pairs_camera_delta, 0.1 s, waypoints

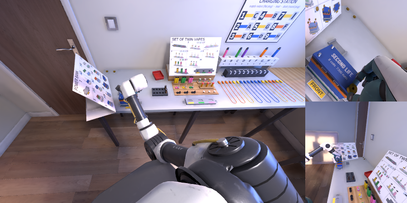R -116 -40 754, -2 64 76, -30 -73 61, 7, tips 16 31 125, 16 61 125, 7 45 78, -10 40 69, -21 39 62. Base. Head -32 47. Camera 646, 2 -66 -75

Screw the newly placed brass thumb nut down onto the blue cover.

position x=-1 y=-1 z=-1 rotation rx=-0.2 ry=-0.1 rz=-0.3 grip=-2 thumb thumb_x=+1 thumb_y=-1 thumb_z=+0 index index_x=+0 index_y=+2 index_z=+0 ring ring_x=+0 ring_y=+0 ring_z=-1 little little_x=+0 little_y=+0 little_z=-1 | base forward=+0 left=+0 turn_left=+0.0 | head pan=+0.9 tilt=+0.3
